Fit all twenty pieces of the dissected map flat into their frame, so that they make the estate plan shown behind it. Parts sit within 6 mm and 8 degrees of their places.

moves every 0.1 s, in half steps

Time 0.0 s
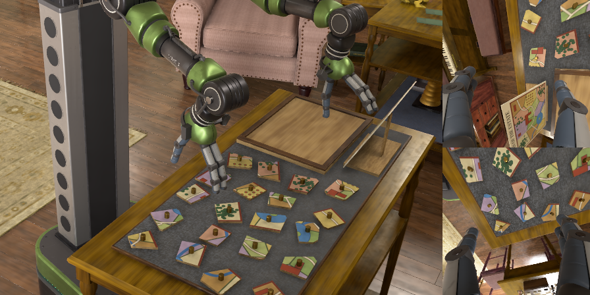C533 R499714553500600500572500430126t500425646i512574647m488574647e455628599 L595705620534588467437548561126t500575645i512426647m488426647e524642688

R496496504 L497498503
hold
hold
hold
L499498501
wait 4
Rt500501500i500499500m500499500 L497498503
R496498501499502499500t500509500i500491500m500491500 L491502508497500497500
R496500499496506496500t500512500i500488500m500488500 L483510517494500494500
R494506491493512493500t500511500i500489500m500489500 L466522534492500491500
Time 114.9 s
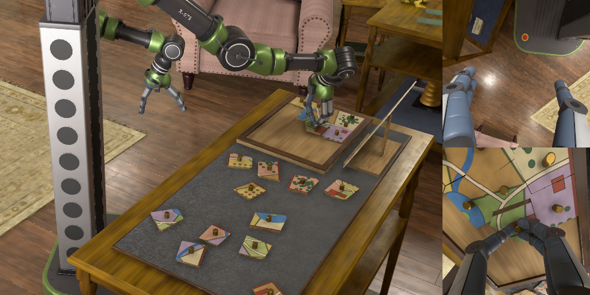C533 R589755695500600500564500423004t500489645i512510646m488510646e518683659 L465781750516599499401516503126t500575645i512426647m488426647e392694752

R506512506
R506508506
R503508503t500501500
hold
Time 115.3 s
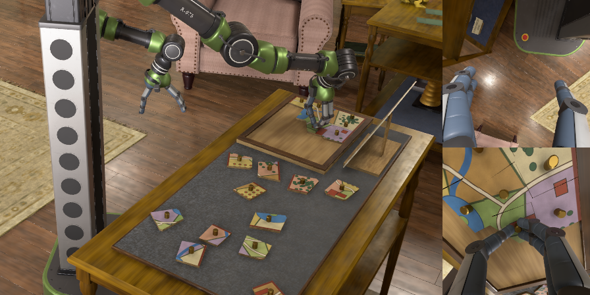C533 R590756696500600500564500423004t500489645i512510646m488509646e520680660 L465781750516599499401516503126t500575645i512426647m488426647e392694752

Rt500499500i500501500m500501500
R497502500t500498500i500503500m500503500
Rt500496500i500504500m500504500
hold
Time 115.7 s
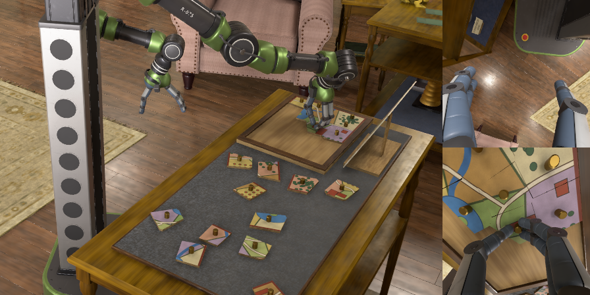C533 R590757696500600500564500423010t500486645i512513646m488512646e521680660 L465781750516599499401516503126t500575645i512426647m488426647e392694752

R499498499t500498500i500503500m500503500
hold
R499496499
R499482499t500499500
R497464497
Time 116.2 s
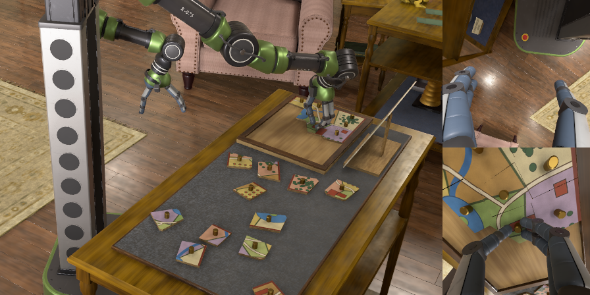C533 R591756696500600500564500423013t500484645i512515646m488515646e521680660 L465781750516599499401516503126t500575645i512426647m488426647e392694752

R494450491503498494500m500501500
R490444482506494486500
R481448460507486470500
R472452440510476456500
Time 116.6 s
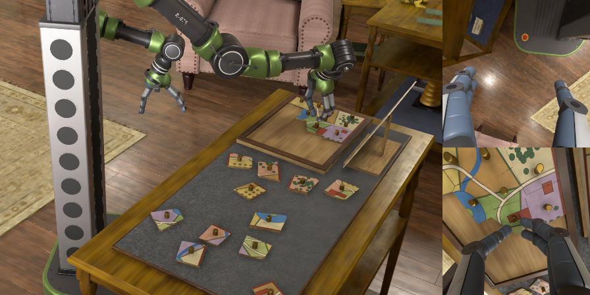C533 R590748692510599503567496426014t500484645i512515646m488515646e514688657 L465781750516599499401516503126t500575645i512426647m488426647e392694752

R461462420509468444500i500501500
R454468408505462434500
R449474393497460431500
R446476382488458431500
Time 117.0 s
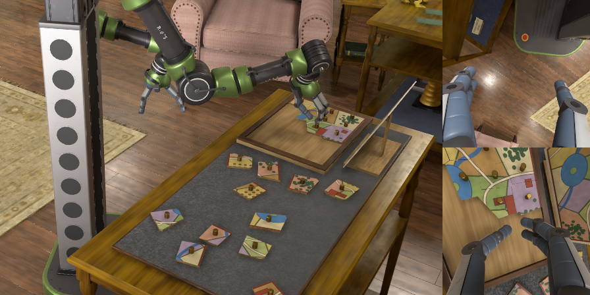C533 R584742678542590511575472440015t500484645i512516646m488515646e493705648 L465781750516599499401516503126t500575645i512426647m488426647e392694752

R442480372474456436500
R439484364461456443500
R438490356450456454500
R438494351441458465500
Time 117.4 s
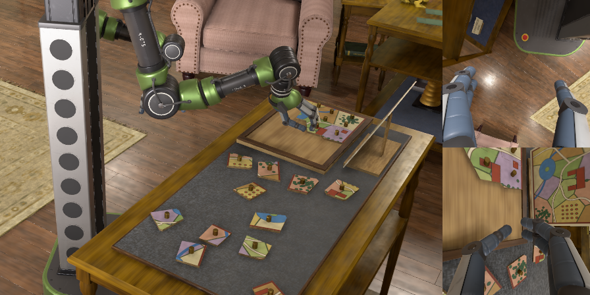C533 R575740656566575508573440467015t500484645i512516646m488515646e472713642 L465781750516599499401516503126t500575645i512426647m488426647e392694752

R438498348434460478500
R439500347428462489500
R441502345425462501500
R442504347426464511500
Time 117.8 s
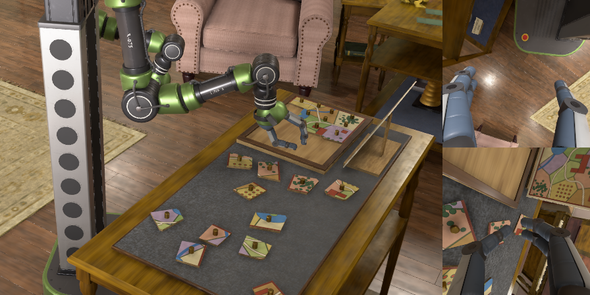C533 R566739631570571496571430508015t500484645i512516646m488515646e459715640 L464781750516599499401516503126t500575645i512426647m488426647e392694752

R444506348429464522500
R445508349435462533500
R446510354442462546500
R449514357451460556500
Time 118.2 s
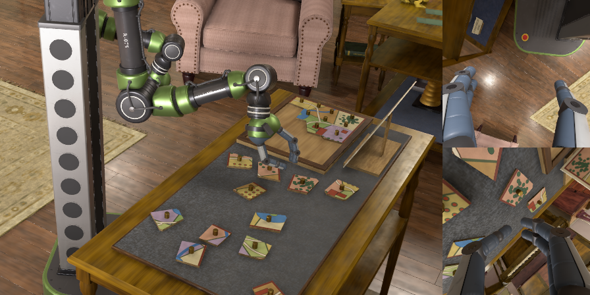C533 R557741607560579484575452546015t500484645i512516646m488515646e456716639 L464781750516599499401516503126t500575645i512426647m488426647e392694752

R455518365467460563500
R459522372479458568500
R463528382495460572500
R467534392505460571500
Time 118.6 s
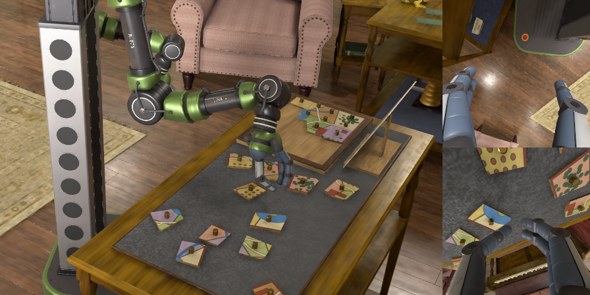C533 R550745587531594486573486567015t500484645i512516646m488515646e465714635 L465781750516599499401516503126t500575645i512426647m488426647e392694752

R473540406516464565500
R477542422521470555500
R482538445518478541500
R488528465511486526500
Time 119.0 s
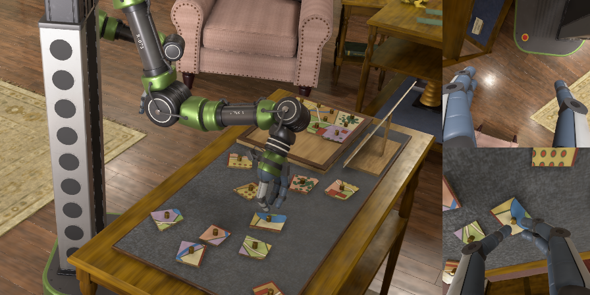C533 R546752576504600499564499577015t500484645i512516646m488515646e478711627 L465781750516599499401516503126t500575645i512426647m488426647e392694752

R492516483
hold
R497502500
R499500501500500500500
hold
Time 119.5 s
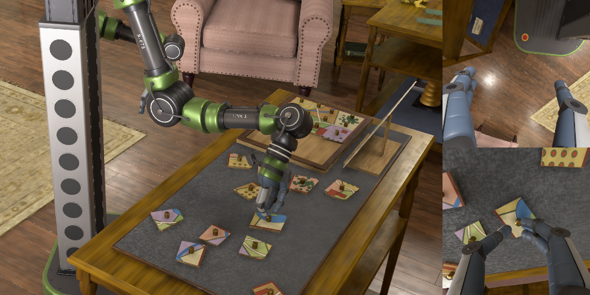C533 R545754574500600500562500579015t500484645i512516646m488515646e479710625 L465781750516599499401516503126t500575645i512426647m488426647e392694752

hold
hold
hold
R500498503
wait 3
R499514501
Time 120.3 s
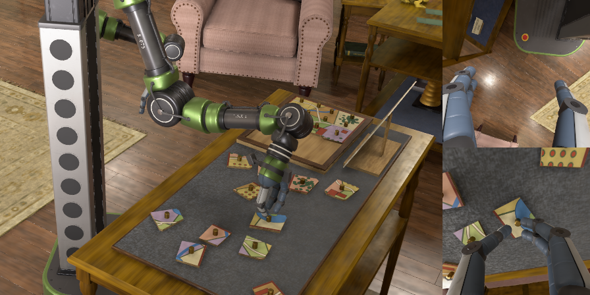C533 R546754574500600500562500578015t500484645i512516646m488515646e480710625 L465781750516599499401516503126t500575645i512426647m488426647e392694752

R499528501t500503500i500497500m500497500
R499534501t500504500i500496500m500496500
R499528501
Rt500504500i500496500m500496500
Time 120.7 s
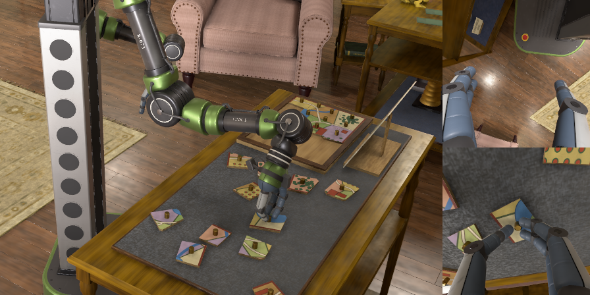C533 R546758574500600500562500578008t500487645i512513646m488512646e479710625 L465781750516599499401516503126t500575645i512426647m488426647e392694752

Rt500504500i500496500m500496500
Rt500504500i500496500m500496500
R499500501t500499500i500496500m500501500
Ri500495500
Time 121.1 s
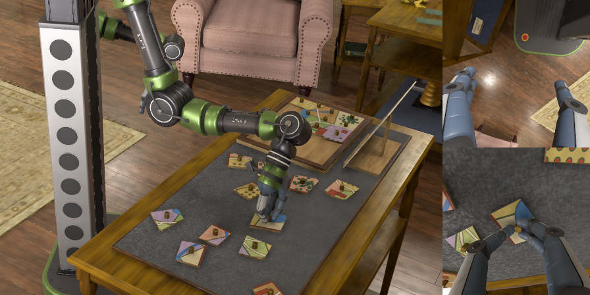C533 R546759575500600500562500578004t500489646i512509647m488511647e479710626 L465781750516599499401516503126t500575645i512426647m488426647e392694752

R499496501i500495500
R499478501t500504499i500500499m500497499
R499458501t500504499i500500499
R500438508497502494500
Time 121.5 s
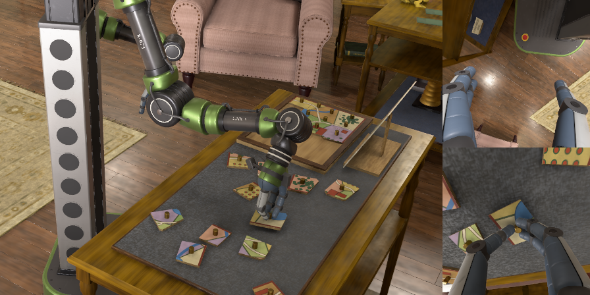C533 R546756575500600500562500578003t500489645i512508646m488511646e479710626 L465781750516599499401516503126t500575645i512426647m488426647e392694752

R501430518493506487500
R504434541485514473500
R505442565478522457500
R506454586478530443500
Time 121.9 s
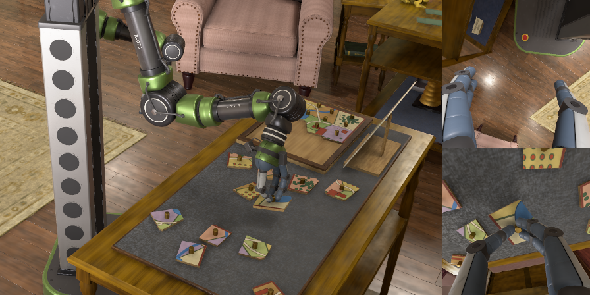C533 R547746581516598491568496573003t500489645i512508646m488511646e475712629 L465781750516599500401516503126t500575645i512426647m488426647e392694752

R509462603484536432500
R513468619497538428500
R516474630508540428500
R518478642523540432500
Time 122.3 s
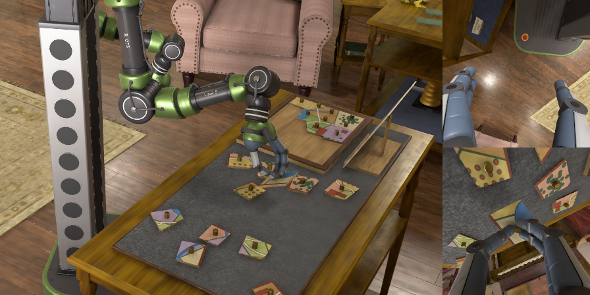C533 R550740600549585481575470559003t500489645i512508646m488511646e459716638 L464781750516599499401516503126t500575645i512426647m488426647e392694752

R521482650537540435500
R524486659553538445500
R525490663564536454500
R528494666571534467500
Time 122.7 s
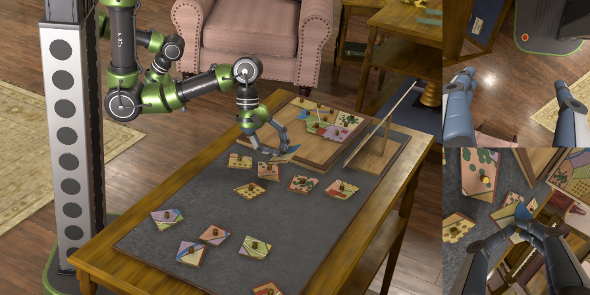C533 R554738625569571489571436529003t500489645i512508646m488511646e448716640 L464781750516599499401516503126t500575645i512426647m488426647e392694752

R531496666577532478500
R531498666578530494500
R532500667579528507500
R532502667575530519500
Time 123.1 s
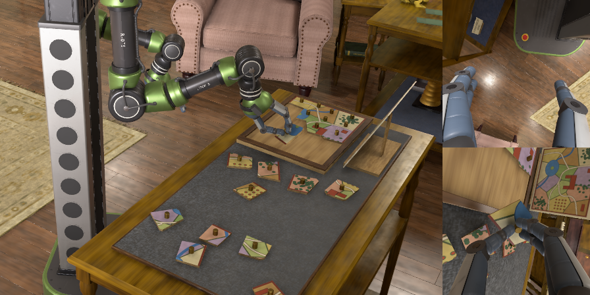C533 R559738652572569506569429488003t500489645i512508646m488511646e449716640 L464781750516599499401516503126t500575645i512426647m488426647e392694752

R535504667572532530500
R535506667562536543500
R536508666555538553500
R536512663540542561500
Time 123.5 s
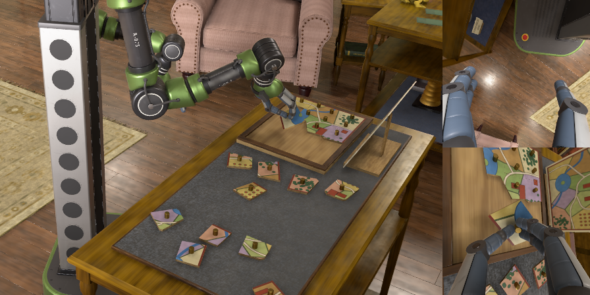C533 R564739678557580517576455453003t500489645i512508646m488511646e463715643 L465781750516599499401516503126t500575645i512426647m488426647e392694752

R535514659529544567500
R534516655516546571500
R534518652506548569500
R532524647495550566500
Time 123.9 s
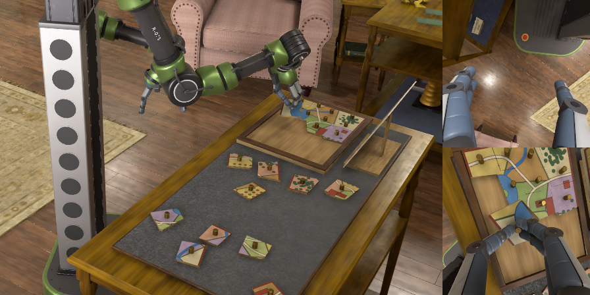C533 R569743702528595513571488431003t500489645i512508646m488511646e484708652 L465781750516599499401516503126t500575645i512426647m488426647e392694752

R531530640489548561500
R526538620487542549500
R519542594485534537500
R512538558490522521500
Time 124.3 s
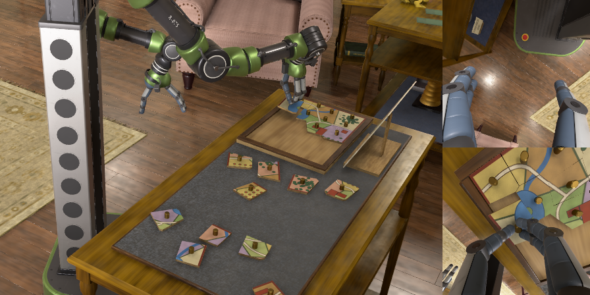C533 R572750721503600501555499417003t500489645i512508646m488511646e502696666 L465781750516599499401516503126t500575645i512426647m488426647e392694752

R505530528494512511500
R501518510
hold
hold
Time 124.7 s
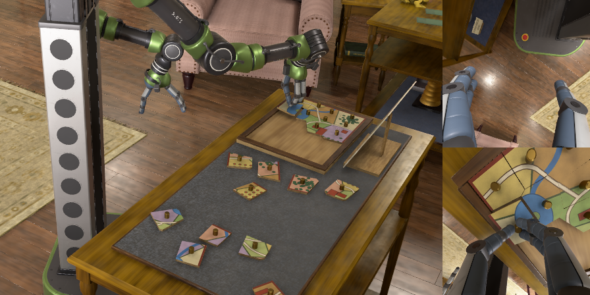C533 R572753723499600500553500415003t500489645i512508646m488511646e505692669 L465781750516599499401516503126t500575645i512426647m488426647e392694752

R500498497501500499500
hold
R499498499
R499500499
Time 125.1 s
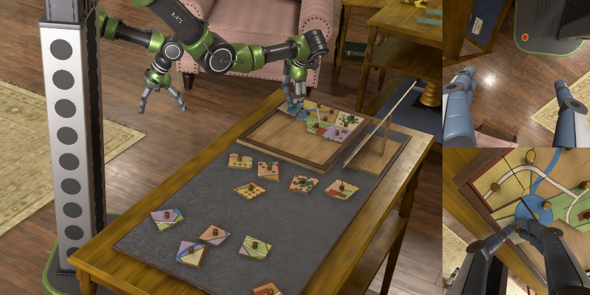C533 R573753723500600500553500415003t500489645i512508646m488511646e505692669 L465781750516599499401516503126t500575645i512426647m488426647e392694752

R500504497500498500500
R500508497
R500512497
R501514499
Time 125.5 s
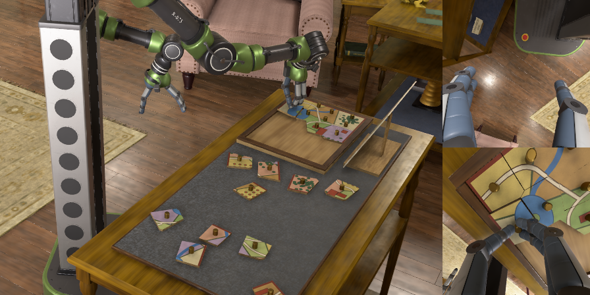C533 R573754723500600500553500415003t500489645i512508646m488511646e506691669 L465781750516599499401516503126t500575645i512426647m488426647e392694752

R503514500
R504510501
R501508501
R500506500t500501500m500498500
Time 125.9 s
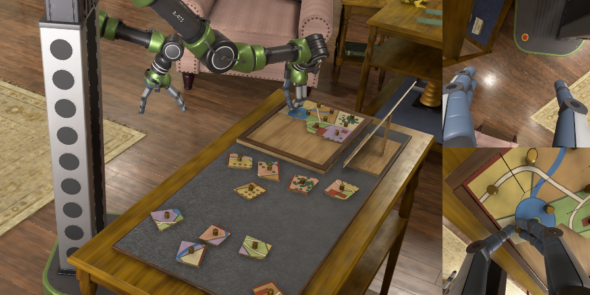C533 R574756724500600500553500415003t500489645i512508646m488511646e507690669 L465781750516599499401516503126t500575645i512426647m488426647e392694752

Rt500501500m500500501
R499504499t500498500i500502500m500502500
Rt500497500i500504500m500503500
Rt500496500i500505500m500504499
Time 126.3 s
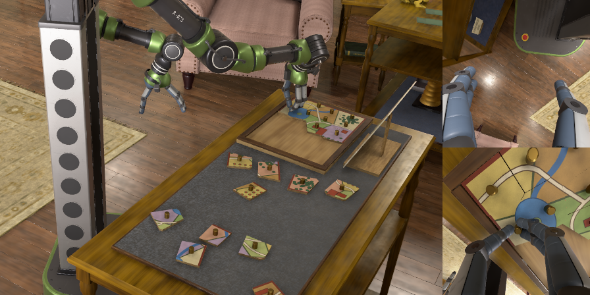C533 R574757724500600500553500415007t500488645i512510646m488513647e507690670 L465781750516599499401516503126t500575645i512426647m488426647e392694752

Rt500496500i500504500m500504500
Rt500496500m500504500
Rt500496500m500501500
R497490500
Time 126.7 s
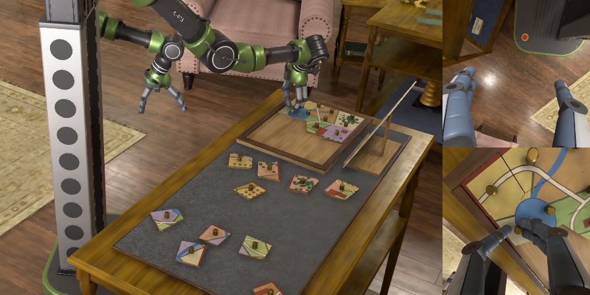C533 R574757724500600500553500415014t500483645i512513646m488516646e507690670 L465781750516599499401516503126t500575645i512426647m488426647e392694752

R497474500m500499500
R493458493500502500500t500501500i500502500
R486450480500506500500t500501500
R472454454500514500500i500502500
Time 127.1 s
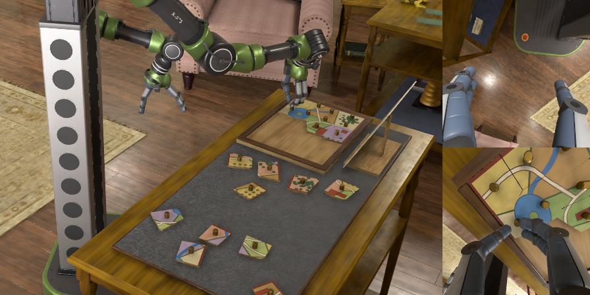C533 R573751722500600500552500414015t500483645i512514646m488515646e505692669 L465781750516599499401516503126t500575645i512426647m488426647e392694752

R456464423500524500500
R438478393500534500500
R425488369500544500500
R418496356500548500500
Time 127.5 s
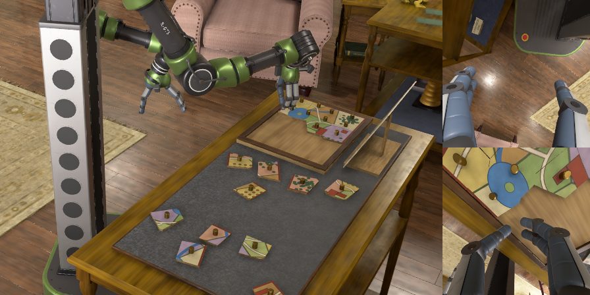C533 R564748706500600500535500406015t500483645i512515646m488515646e493703659 L465781750516599499401516503126t500575645i512426647m488426647e392694752

R417500349500550500500
R418500348499550501500
R420500349499550501500
R420500349499550501500
